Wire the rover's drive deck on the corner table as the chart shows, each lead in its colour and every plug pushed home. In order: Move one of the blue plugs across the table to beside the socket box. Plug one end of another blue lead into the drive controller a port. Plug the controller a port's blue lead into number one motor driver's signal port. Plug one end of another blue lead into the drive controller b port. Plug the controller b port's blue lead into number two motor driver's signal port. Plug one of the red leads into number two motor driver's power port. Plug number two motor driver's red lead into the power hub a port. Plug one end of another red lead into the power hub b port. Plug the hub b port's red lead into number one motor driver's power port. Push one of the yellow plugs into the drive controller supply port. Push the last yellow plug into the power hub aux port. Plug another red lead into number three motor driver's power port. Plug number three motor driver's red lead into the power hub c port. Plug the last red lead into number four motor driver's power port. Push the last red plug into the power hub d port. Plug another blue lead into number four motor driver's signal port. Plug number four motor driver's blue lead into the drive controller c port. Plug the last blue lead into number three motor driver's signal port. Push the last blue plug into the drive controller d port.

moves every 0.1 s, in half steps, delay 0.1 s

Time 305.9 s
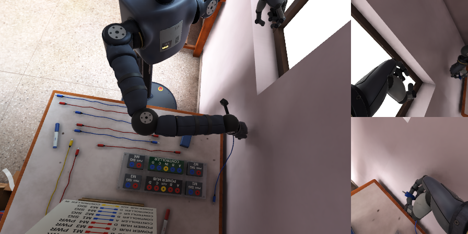C567 R601702315500600499598500518001t518536605i518558607m506545563r490543556l478542551e498652302 L604615386531587461446550568012t517472606i517434608m506457574r490460566l479461560e604599497

R512402576500480500500
R509408581500478500500e529452514
R505414590500478500500e528450517
R492428596500476500500e521458515
R468448599502474501500e506474507
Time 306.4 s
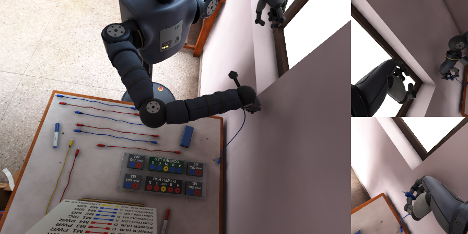C567 R603678337500600499593500537001t518536605i518558607m506545563r490543556l478542551e505639305 L604615386531587461446550568012t517472606i517434608m506457574r490460566l479461560e604598497

R440474580502472501500e483492492
R408508550500472500500e447512474
R391536519502474499500e421528465
R385554500502478501500
R391564492502480501500
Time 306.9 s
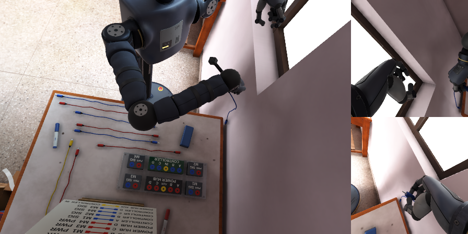C567 R580679352500600500580500560001t518536605i518558607m506545563r490543556l478542551e492640300 L603615386531587461446550568012t517472606i517434608m506457574r490460566l479461560e604599497

R396572495501478502500
R401578496501478502500
R403580495501480502500
R403580495500480500500e410540499
R405582496500478500500e409536503
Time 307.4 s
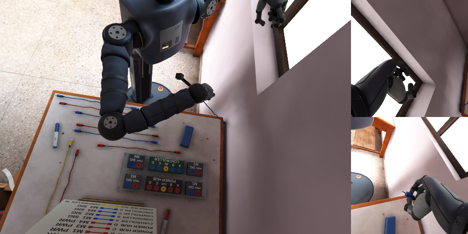C567 R553699351500600500567500574001t518536605i518558607m506545563r490543556l478542551e468653297 L604615386531587461446550568012t517472606i517434608m506457574r490460566l479461560e604599497

R408584498501478502500e417536509
R411588501501480502500e421536515
R416590504501480502500
R420592505500480500500
R422596504500478500500
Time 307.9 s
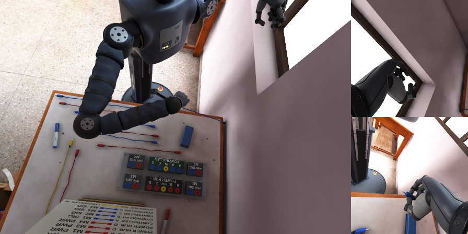C567 R532720351500600500553500585001t518536605i518558607m506545563r490543556l478542551e451661300 L604615386531587461446550568012t517472606i517434608m506457574r490460566l479461560e604599497

R423598506501478502500
R423598506501480502500t503514493i503484490
R419598507500480500500e464518521
R423592506500482500500
R437580506499484498500
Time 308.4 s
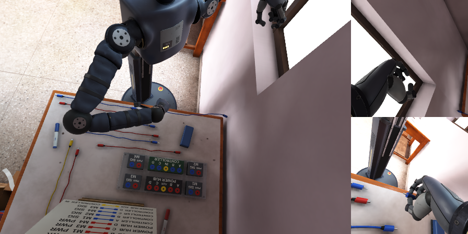C567 R510748352499600501535500594000t516536605i520558608m506545563r490543556l478542551e437669306 L604615386531587461446550568012t517472606i517434608m506457574r490460566l479461560e604598496

R456570505500488500500
R477554500498492501500
R492540500t504514493i502484488
R498526501
R498514499
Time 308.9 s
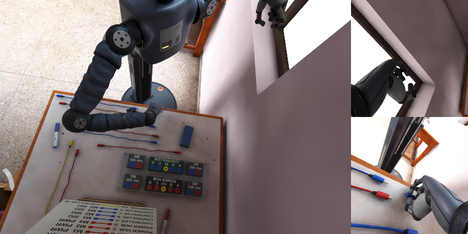C567 R504762353499600500528500596000t516536605i519558607m506545563r490543556l478542551e436674308 L604615386531587461446550568012t517472606i517434608m506457574r490460566l479461560e604598497

hold
R500500500
hold
hold
hold
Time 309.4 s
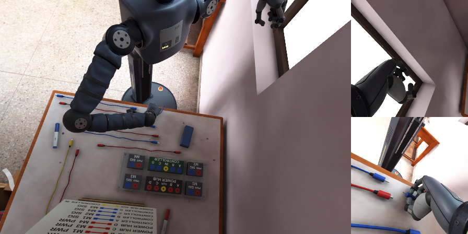C567 R504763353499600500528500596001t517536605i519558607m506545563r490543556l478542551e436674308 L604615386531587461446550568012t517472606i517434608m506457574r490460566l479461560e604598497

R500500500
hold
hold
hold
hold
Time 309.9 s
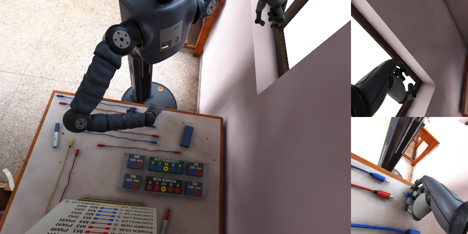C567 R504763353499600500528500596001t517536605i519558607m506545563r490543556l478542551e436674308 L604615386531587461446550568012t517472606i517434608m506457574r490460566l479461560e604598497

hold
R500482500
R504464499502500499500
R516450499501502498500
R527444500500506500500
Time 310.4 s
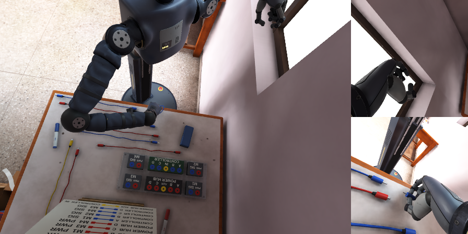C567 R505756353500600500529500596001t517536605i519558607m506545563r490543556l478542551e435672308 L603615386531587461446550568012t517472606i517434608m506457574r490460566l479461560e604598497

R536438502500512500500
R542436500500514500500e515480487
R544434500500514500500
R546434501500514500500
R549436498500512500500
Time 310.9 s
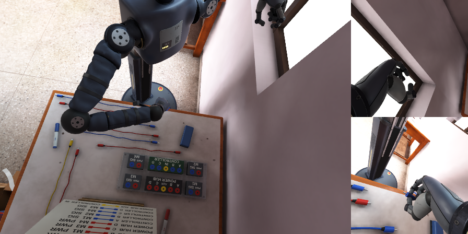C567 R516739353500600500540500592001t517536605i519558607m506545563r490543556l478542551e438667305 L604615386531587461446550568012t517472606i517434608m506457574r490460566l479461560e604598497

R553438497500512500500t504514494
R556440498500512500500
R556442498500512500500
R555442496500512500500
R555442496502514499500e544478485
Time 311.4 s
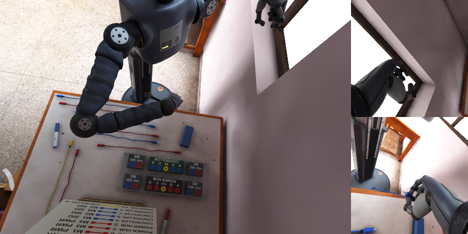C567 R531723352500600500550500587001t519535606i519558607m506545563r490543556l478542551e449664301 L604615386531587461446550568012t517472606i517434608m506457574r490460566l479461560e604598497

R555442496502512499500
R557442496500512500500
R558444498500512500500
R560446497499512498500
R561450495499510498500
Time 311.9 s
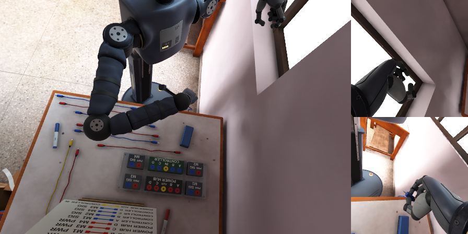C567 R546708351500600500559500580001t520535606i519558607m506545563r490543556l478542551e462658298 L604615386531587461446550568012t517472606i517434608m506457574r490460566l479461560e604598497

R564454492500508500500
R564456492500508500500
R562458492500508500500
R560458493499506498500e555474503
R559460495499506498500t501515492e551474504
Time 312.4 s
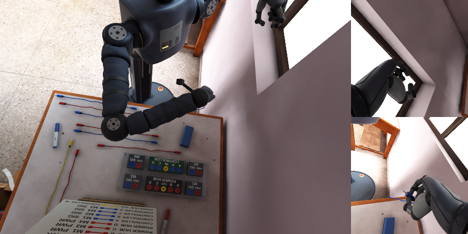C567 R563696349500600501565500576001t520535606i519558607m506545563r490543556l478542551e477653297 L604615386531587461446550568012t517472606i517434608m506457574r490460566l479461560e604598497

R557462494499508498500e550476506
R554462493500506500500
R549462488500506500500
R543460483499506498500
R536460481
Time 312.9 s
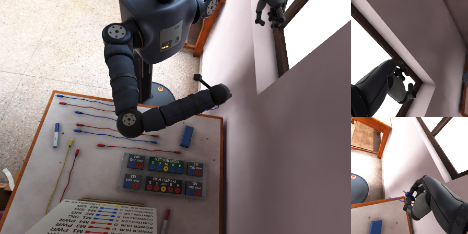C567 R577686347500600500569500572001t519535606i519558607m506545563r490543556l478542551e489647299 L604615386531587461446550568012t517472606i517434608m506457574r490460566l479461560e604598497

R534458480500504500500
R532460480500504500500
R530462483500504500500
R528464481498504499500
R527466480498504499500
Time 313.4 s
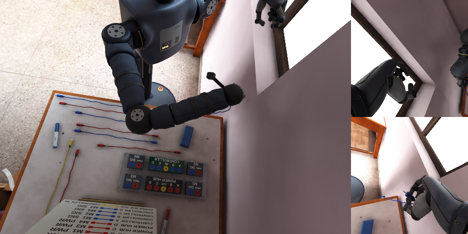C567 R585675342500600500572500570001t519535606i519558607m506545563r490543556l478542551e495642301 L604615386531587461446550568012t517472606i517434608m506457574r490460566l479461560e604598497

R519472474500504500500
R514478469e507482504
R509482468500502500500e501486502
R508484471
R507486475500502500500
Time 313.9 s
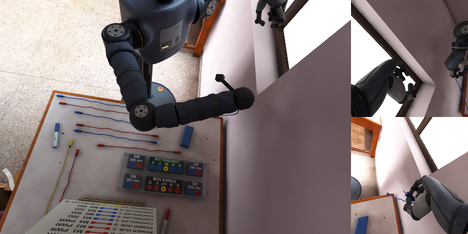C567 R589670334500600500573500568001t519535606i519558607m506545563r490543556l478542551e498639302 L603615386531587461446550568012t517472606i517434608m506457574r490460566l479461560e604598497

R506486477500504500500t500515493
R505488482
R504490484
R503494489
R502494491
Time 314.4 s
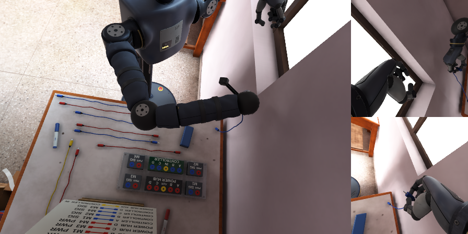C567 R591667329500600500574500567001t519535606i519558607m506545563r490543556l478542551e499638303 L603615386531587461446550568012t517472606i517434608m506457574r490460566l479461560e604598497

R501498496
hold
R500500500
hold
hold
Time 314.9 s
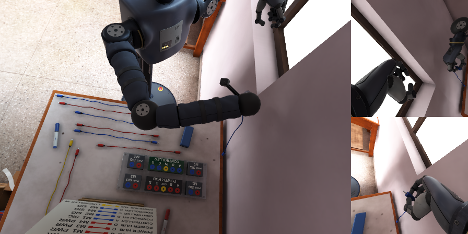C567 R591666329500600500574500567001t519535606i519558607m506545563r490543556l478542551e499638303 L604615386531587461446550568012t517472606i517434608m506457574r490460566l479461560e604598497

hold
hold
hold
hold
hold
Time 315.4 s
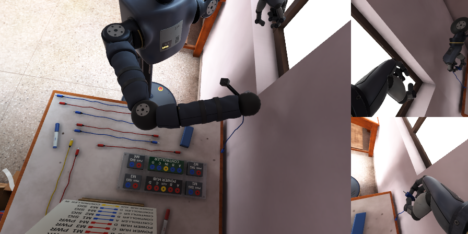C567 R591666329500600500574500567001t519535606i519558607m506545563r490543556l478542551e499638303 L604615386531587461446550568012t517472606i517434608m506457574r490460566l479461560e604598497

hold
hold
hold
hold
hold
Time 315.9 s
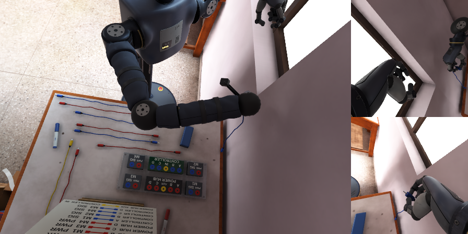C567 R591666329500600500574500567001t519535606i519558607m506545563r490543556l478542551e499638303 L604615386531587461446550568012t517472606i517434608m506457574r490460566l479461560e604598497

hold
hold
hold
hold
R495500512
